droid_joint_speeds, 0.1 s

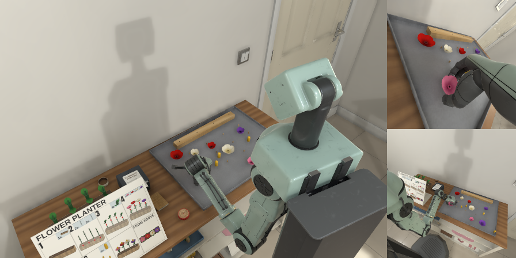R joints -16 1 119 -31 -96 48, 528 30 29, 0 0 -100, 74 -67 0, 52, tips 19 20 148, 31 91 150, 8 92 149, -13 50 74. Torso joints 635. Base. Camera -337 438 1215, 68 -30 -67, -41 -91 -1

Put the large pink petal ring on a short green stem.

[0.00, 0.11, 0.20, -0.02, -0.27, -0.16, 0.58, 0.000, 0.000, 0.000, 0.000, 0.000, 0.000, 0.000, 0.000, 0.000, 0.000, 0.000, 0.000, 0.000, 0.000, 0.000, 0.00]
